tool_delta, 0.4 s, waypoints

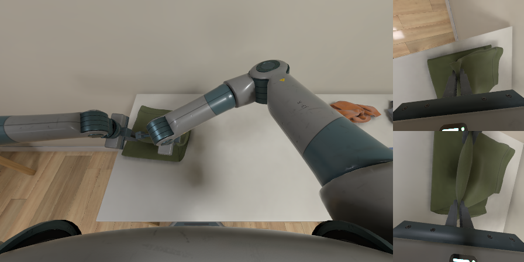R -109 609 363, -3 91 41, 11 -40 91, 8. L -287 609 386, 8 92 40, 11 -40 91, 10. Base. Head 0 55. Camera 1488, 0 82 57, 100 0 0

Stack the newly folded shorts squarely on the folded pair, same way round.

R500497500499500500497 L501497500500500500496 B500500500 E500498
